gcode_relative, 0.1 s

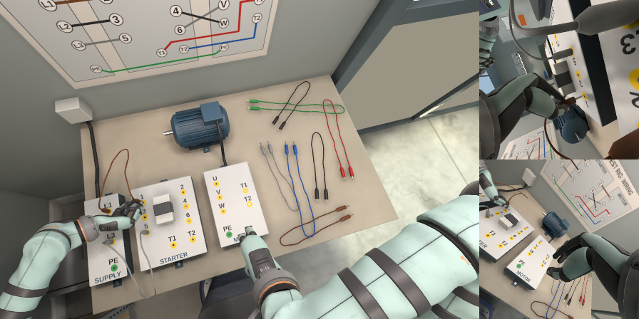R 305 -28 296, 0 1 -100, 100 0 0, 19, tips 13 24 104, 18 55 105, 3 55 105. L 502 230 103, 72 -41 -56, 50 87 0, 1, tips 13 -30 104, 13 -50 105, 6 -38 53. Base. Camera 336 12 781, 31 -14 -94, -26 -96 6

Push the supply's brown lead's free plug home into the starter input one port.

T1 G91 G1 X0.0 Y0.0 Z0.0 A0.0 B0.0 C0.0 S19.7
T2 G91 G1 X0.2 Y0.3 Z-1.0 A0.0 B0.0 C0.0 S0.0
